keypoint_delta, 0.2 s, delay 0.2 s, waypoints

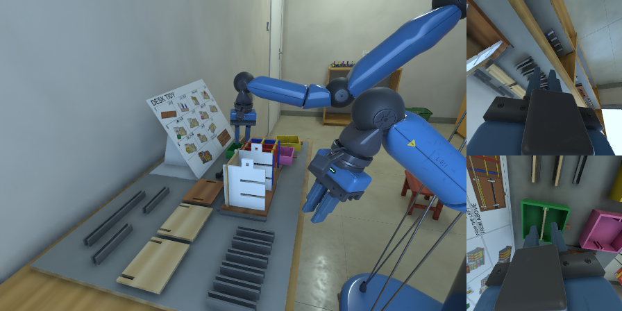R 21 374 950, -5 100 6, 100 5 1, 28. L 152 327 430, -33 94 11, 42 24 -88, 18. Base. Camera 1267, -1 42 91, 100 4 0

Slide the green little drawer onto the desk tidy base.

R551494482482495489469497536 L500500501500500500499500499 B500499500
